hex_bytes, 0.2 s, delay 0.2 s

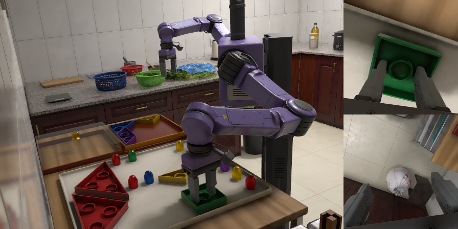R -39 302 1661, 0 100 0, -51 0 -86, 94. L 47 472 752, 0 100 0, -84 0 -55, 45. Base. Camera 502, -2 31 95, 100 8 0

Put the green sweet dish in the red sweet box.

800800800800800800000800800800800800800856800800800
